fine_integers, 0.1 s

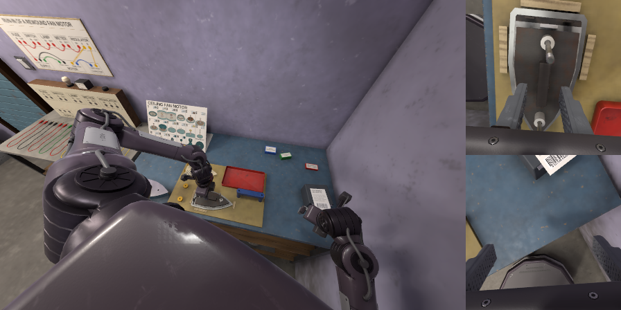R 433 -100 237, 34 0 -94, 0 -100 0, 110. L 318 353 96, 0 0 -100, 91 41 0, 36. Head 36 51. Camera 116 47 838, 51 37 -78, 59 -81 0
43337,-10037,23688,-30925,0,-5470,11000,31756,35307,9599,-17052,-26374,23,3596,6285,8908

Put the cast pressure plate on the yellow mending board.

43321,-10071,23672,-30927,0,-5469,11000,31710,35314,6928,-17064,-26387,-3,3596,6268,8915
